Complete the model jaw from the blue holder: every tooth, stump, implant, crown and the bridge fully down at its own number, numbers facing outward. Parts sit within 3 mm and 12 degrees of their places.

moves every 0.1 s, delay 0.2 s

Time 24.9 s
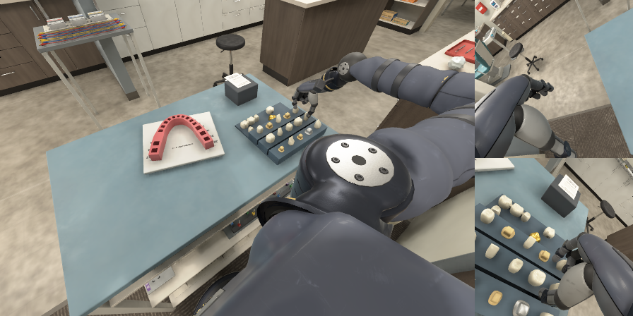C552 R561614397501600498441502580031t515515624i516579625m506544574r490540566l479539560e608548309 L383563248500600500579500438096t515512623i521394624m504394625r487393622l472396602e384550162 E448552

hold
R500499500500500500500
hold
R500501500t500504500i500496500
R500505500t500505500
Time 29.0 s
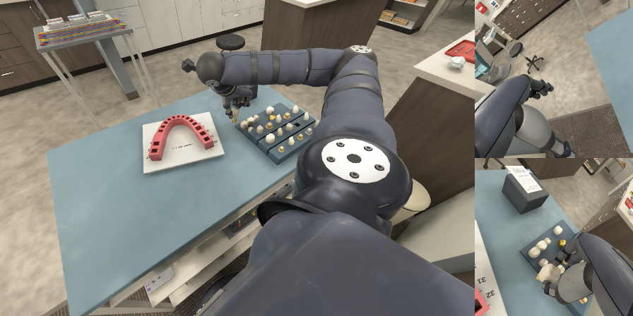C552 R495603379500600500560500580011t515528624i515565625m507545563r490542556l478542551e564553354 L383563247500600500579500438096t515512623i521394624m504394625r487393622l472396602e385550161 E448552

R460506489500520500500e444480505
R470511492500516500500e456487501 Le501500500
R483516496500509500500e473491499
R495521498500503501500e486494499
R501519500e496500500
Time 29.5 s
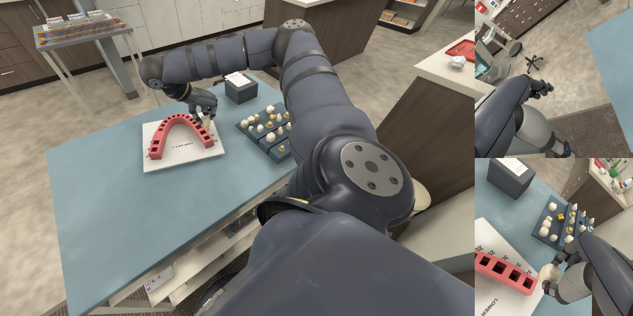C552 R473606374501600500585499552011t515528624i515565625m507545563r490542556l478542551e530544361 L383563247500600500579500438096t515512623i521394624m504394625r487393622l472396602e385550161 E448552

R501513500e496499500
R500509499
hold
R500500500
hold
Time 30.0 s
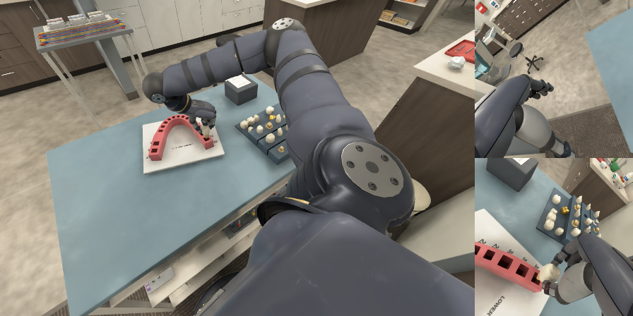C552 R472615374500600500586500551011t515528624i515565625m507545563r490542556l478542551e526543360 L383563247500600500579500438096t515512623i521394624m504394625r487393622l472396602e385550161 E448552

hold
hold
Rt501516496i503484496r500501500
R500502500i503484495
R500505500t501516495
R500505500
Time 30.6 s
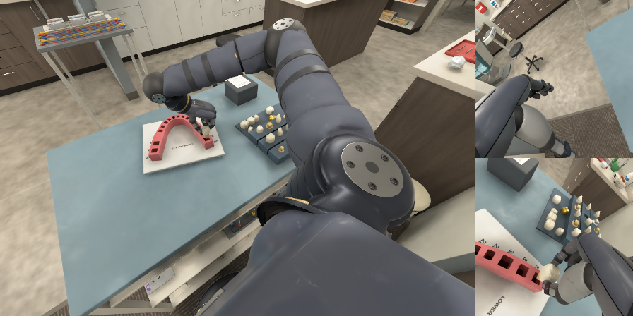C552 R472615374500600500586500551011t515528624i515565625m507545563r490542556l478542551e526543360 L383563247500600500579500438096t515512623i521394624m504394625r487393622l472396602e385550161 E448552

R500505500
R500505500
R500504500
R500504500
R500505500
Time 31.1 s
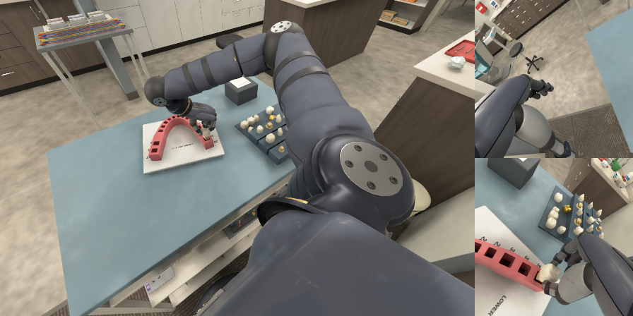C552 R472618374500600500586500551011t515528624i516565625m507545563r490543556l478542551e525544360 L383563247500600500579500438096t515512623i521394624m504394625r487393622l472396602e385550161 E448552

R500505499
R500504499
R500504500
R500505500
R500505500
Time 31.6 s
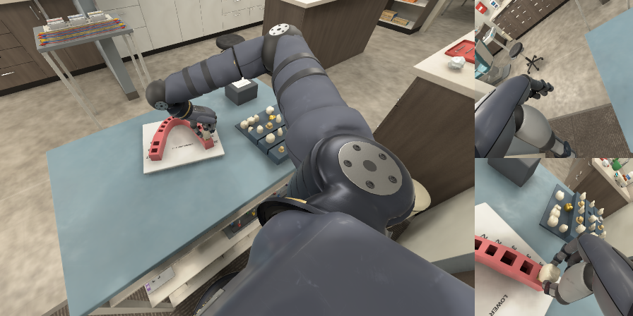C552 R472620373500600500586500551011t515528624i516565625m507545563r490543556l478542551e525545360 L383563247500600500579500438096t515512623i521394624m504394625r487393622l472396602e385550161 E448552

R500504500
R500504500
R500504499t503516495
hold
R500501500
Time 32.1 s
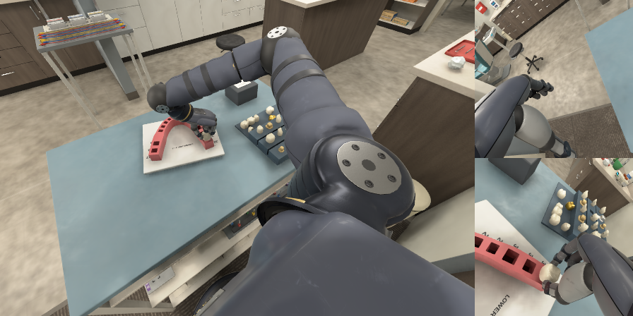C552 R472623374500600500586500551011t515528624i516565625m507545563r490543556l478542551e524547360 L383563247500600500579500438096t515512623i521394624m504394625r487393622l472396602e385550161 E448552

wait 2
Rt501510498i501490498
Rt500502500i500498500
Rt500499500i500501500
Rt500498500i500502500
Rt500496500i500503500
Rt500493500i500506500m500500502r500499501l500499501
Rt500493500i500508500m500499506r500497503
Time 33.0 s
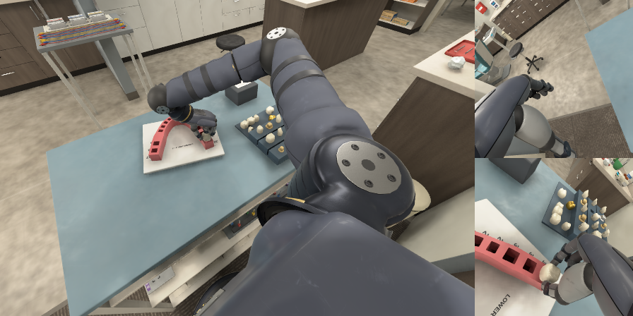C552 R472623374500600500586500551014t515527624i516567625m507545563r490543556l478542551e524547361 L383563247500600500579500438096t515512623i521394624m504394625r487393622l472396602e385550161 E448552

Ri500506500r500498506l501498505
Rm499500506r500499504l501499504
Rm499500506r500500503l501498504
R500498500t500499500r500500502l500499505
R500493500r500500502
